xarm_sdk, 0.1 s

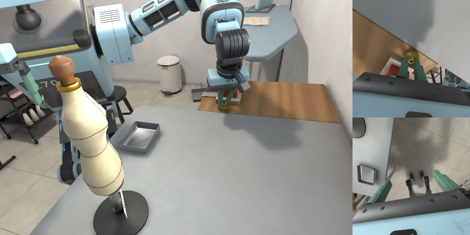R 499 5 192, 0 0 -100, 0 -100 0, 110. L 417 553 30, -26 4 -96, -16 -99 0, 15. Base. Camera 1003 292 410, -82 14 -56, 23 97 -10
right.set_servo_cartesian([498.6, 4.9, 191.9, 180.0, 0.0, 0.0])
right.set_gripper_position(850)
left.set_servo_cartesian([416.8, 553.1, 29.5, 180.0, 15.5, -9.2])
left.set_gripper_position(117)
base.move(0.0, 0.0, 0.0)

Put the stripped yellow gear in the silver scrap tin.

right.set_servo_cartesian([498.6, 4.7, 191.9, 180.0, 0.0, 0.0])
left.set_servo_cartesian([426.4, 547.0, 49.5, 180.0, 15.4, -9.2])
left.set_gripper_position(79)
base.move(0.1, 0.0, 0.0)
